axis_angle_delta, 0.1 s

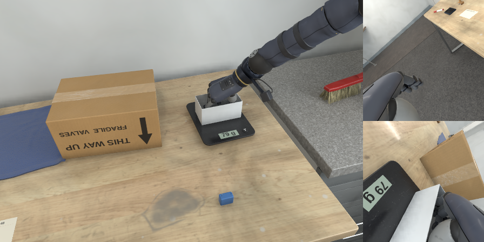R 336 -783 35, 2 -33 -94, 100 2 2, 54, tips 15 0 124, 15 94 126, 6 44 67, -10 42 60, -21 40 54. L 436 -65 281, 0 0 -100, -100 0 0, 96, tips 15 12 123, 21 -106 124, 4 -106 125, -13 -107 122, -28 -104 102. Camera 590 -92 619, -14 -75 -65, -97 23 -5

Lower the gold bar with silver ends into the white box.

right position: 0.0 0.0 2.4; gripper: 5.4; thumb: 0.0 0.0 0.0; index: 0.0 0.0 0.0; middle: 0.0 0.0 0.0; ring: 0.0 0.0 0.0; little: 0.0 0.0 0.0
